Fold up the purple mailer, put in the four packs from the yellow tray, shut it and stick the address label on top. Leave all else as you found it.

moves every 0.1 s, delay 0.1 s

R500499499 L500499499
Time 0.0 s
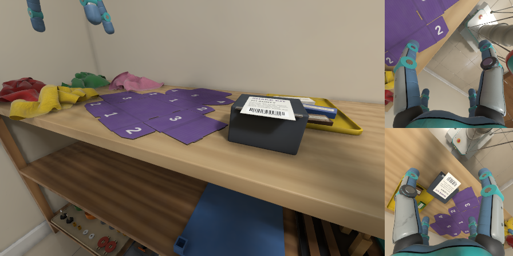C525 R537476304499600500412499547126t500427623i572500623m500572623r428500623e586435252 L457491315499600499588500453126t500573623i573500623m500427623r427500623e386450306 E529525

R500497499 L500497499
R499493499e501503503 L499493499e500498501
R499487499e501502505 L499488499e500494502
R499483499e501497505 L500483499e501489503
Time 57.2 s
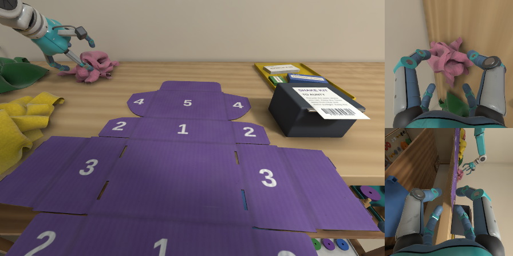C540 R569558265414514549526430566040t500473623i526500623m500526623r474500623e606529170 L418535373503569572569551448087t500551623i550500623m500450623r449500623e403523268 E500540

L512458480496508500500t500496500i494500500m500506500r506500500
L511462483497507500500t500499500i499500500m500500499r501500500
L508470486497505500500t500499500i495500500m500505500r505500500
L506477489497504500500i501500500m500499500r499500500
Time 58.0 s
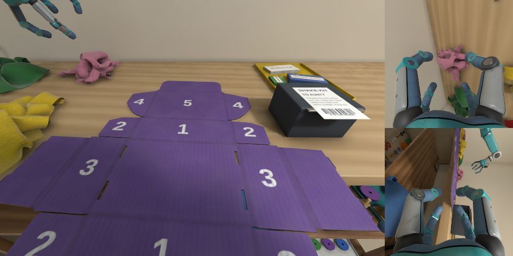C540 R569558265414514549526430566040t500473623i526500623m500526623r474500623e606529170 L424514362512574566560547436079t500547623i546500623m500454623r454500623e399516271 E500540

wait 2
L503502484503503499500t500498500i497500500m500504500r503500500
L507506467507507497500t500494499i490500499m500510499r510500499
L509509458509510496500t500495500i495500500m500504500r505500500
L510509455509511497500t500495499i494500499m500506499r507500499
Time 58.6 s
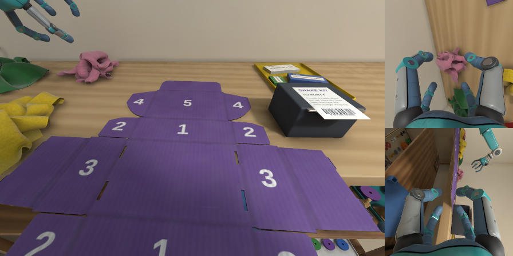C540 R569558265414514549526430566040t500473623i526500623m500526623r474500623e606529170 L426515355517570569558549435075t500545623i544500623m500457623r456500623e396521265 E500540

L511510454509511497500t500497500i498500500m500501500r502500500
L510510453509511496500t500497500i495500500m500505500r505500500
L510510453509511495500t500492499i488500498m500512498r511500498
L510510453509511496500t500495500i495500500m500504500r504500500
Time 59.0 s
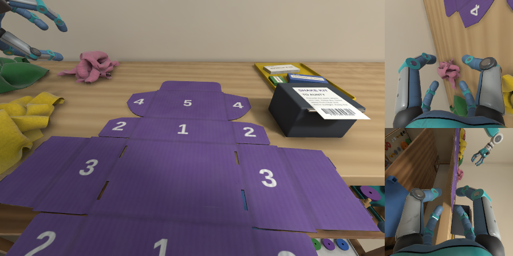C540 R569558265414514549526430566040t500473623i526500623m500526623r474500623e606529170 L431520335532559574550556434065t500540623i539500623m500461623r462500623e392533243 E500540

L509510451509511496500t500496501m500503501r502500501
L507511448510511495500t500498500i497500500m500502500r503500500
L504513444510511494500t500493499i489500498m500511498r511500498
L501514442509512494500t500497500i499500500m500502500r502500500
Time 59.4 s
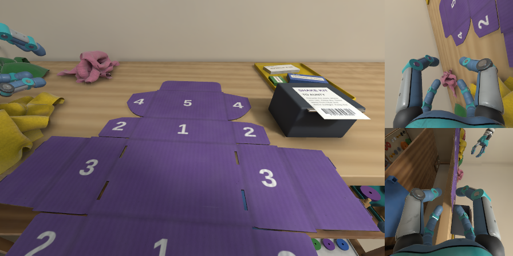C540 R569558265414514549526430566040t500473623i526500623m500526623r474500623e606529170 L435524313549545575543562435054t500534623i533500623m500467623r467500623e391538215 E500540

L497514441507512495500t500496499i496500499m500504499r504500499e499479421
L493514442507510495500t500499501i501500502m500499502r499500502e505474425
L491514444506509494500t500498500i498500500m500502500r502500500e512473433
L490515448506509494500t500495499i492500498m500508498r508500498e520478446
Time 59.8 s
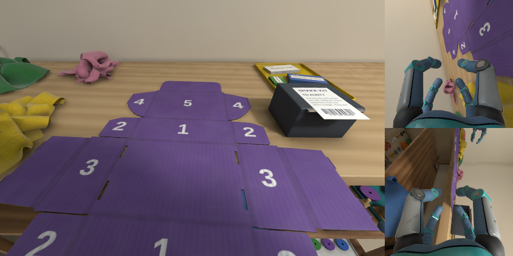C540 R569558265414514549526430566040t500473623i526500623m500526623r474500623e606529170 L435530287564531570538567436044t500529622i528500622m500472622r472500622e392530180 E500540

L491520460506508495500t500499500i499500500m500501500r501500500
R500499500 L492526472505505496500t500495498i493500498m500507498r507500498
L493530484504503497500t500500501i503500502m500497502r497500502
L494533494503502497500t500497499i496500499m500504499r504500499
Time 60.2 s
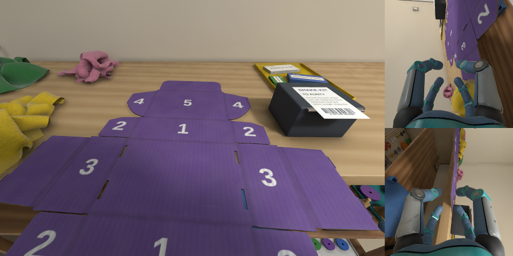C540 R569558265414514549526430566040t500473623i526500623m500526623r474500623e606529170 L431539269572521566537569438037t500527622i524500622m500476622r476500622e402524163 E500540

L494534501502501497500t500502502i504500502m500496502r496500502
L495532503502501498500
L496526503t500502501
L497519502501500499500
